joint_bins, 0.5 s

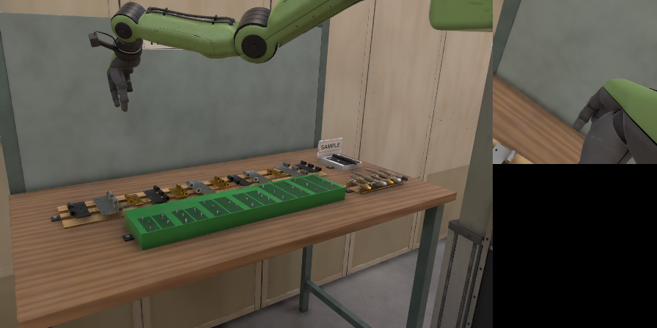R joints 41 42 52 -77 52, 544 -632 279, -2 -2 -100, 23 -97 1, 34, tips 15 13 124, 15 81 125, 6 43 74, -10 40 66. Torso joints 937. Base. Camera 550 419 431, -30 -91 -29, -95 31 2

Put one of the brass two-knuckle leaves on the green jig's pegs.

128 128 128 128 128 91 128 128 128 128 128 128 128 128 128 128 128 128 98 128 128 128
